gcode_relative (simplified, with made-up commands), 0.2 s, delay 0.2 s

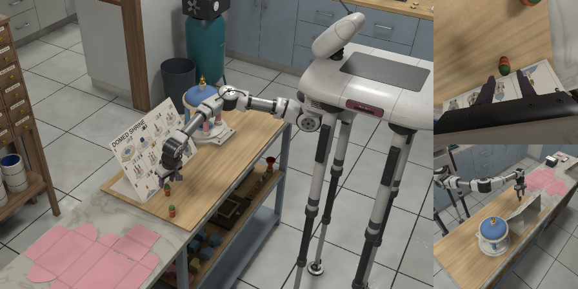R 667 475 87, 25 -7 -97, 26 97 0, 46. Base. Camera -306 1683 1477, 41 -68 -61, -86 -52 0

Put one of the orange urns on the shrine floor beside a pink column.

G91 G1 X-0.1 Y0.2 Z-11.1 A0.0 B0.0 C0.0 S5.8
